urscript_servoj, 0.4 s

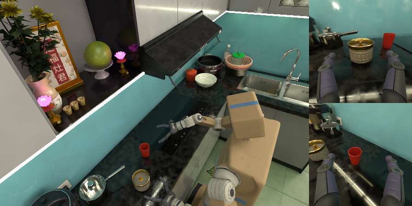R joints 39 9 -35 98 -33 -46 135, 552 12 187, 71 59 -37, 64 -77 1, 126, tips 0 -74 146, 0 74 147. L joints -33 32 -13 123 23 -1 110, 385 328 93, 100 -7 -5, -7 -100 0, 126, tips 0 75 146, 0 -74 147. Torso joints 500. Camera -4 722 1219, 49 -60 -63, -82 -57 -8
servoj([0.6778, 0.1488, -0.6062, 1.7127, -0.5802, -0.8064, 2.3639]) # right
rq_move(0) # right
set_thumb([0.000, -0.074, 0.146]) # right
set_index([0.000, 0.074, 0.147]) # right
servoj([-0.5837, 0.5498, -0.2190, 2.1415, 0.4022, -0.0089, 1.9129]) # left
rq_move(0) # left
set_thumb([0.000, 0.075, 0.146]) # left
set_index([0.000, -0.074, 0.147]) # left
set_torso([0.500])

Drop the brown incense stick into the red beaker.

halt
